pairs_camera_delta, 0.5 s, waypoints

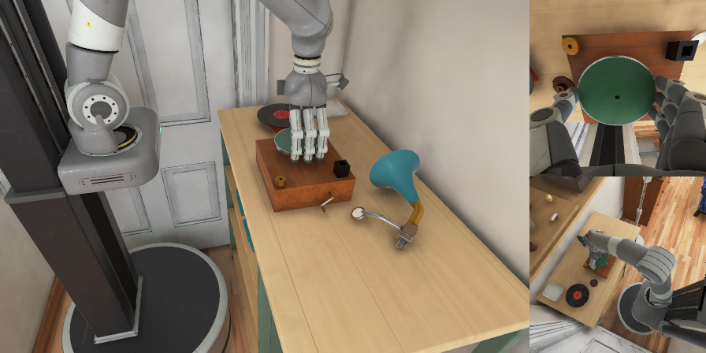R 92 -98 819, 0 80 61, 14 60 -79, 129, tips 0 -77 176, 30 68 178, 0 75 178, -30 68 178. Base. Camera 550, 1 -78 -62

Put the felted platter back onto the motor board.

position x=+0 y=+15 z=+12 grip=-14 thumb thumb_x=+0 thumb_y=+17 thumb_z=+2 index index_x=+0 index_y=-11 index_z=+1 middle middle_x=+0 middle_y=-10 middle_z=+2 ring ring_x=+0 ring_y=-11 ring_z=+1 | base forward=+0 left=+0 turn_left=+0.0
